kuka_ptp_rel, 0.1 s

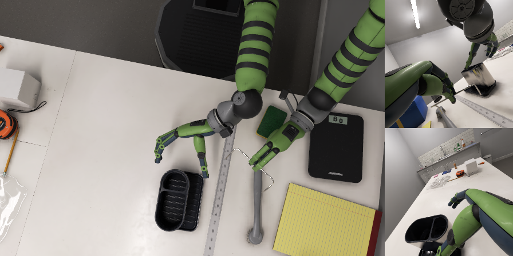R joints -61 108 -96 61 35 56 139, 822 26 144, 80 -7 -60, -14 -99 -7, 118, tips 15 -28 141, 23 110 144, 6 111 144. L joints 10 44 -7 105 -53 -53 10, 767 227 122, 60 -34 -73, -63 37 -69, 0, tips 16 -35 146, 24 -49 144, 7 -50 144. Torso joints 524. Camera 883 56 1029, -19 -3 -98, -20 98 1

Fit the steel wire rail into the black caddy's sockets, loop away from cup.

R: PTP_REL {A1 2.16, A2 0.18, A3 -0.41, A4 -3.11, A5 -0.45, A6 0.64, A7 1.20}
R: GRIP(116.0)
R: SET_thumb({thumb_x 0.4, thumb_y 7.7, thumb_z 1.8})
R: SET_index({index_x 0.0, index_y -4.2, index_z 0.0})
R: SET_middle({middle_x 0.0, middle_y -4.2, middle_z 0.0})
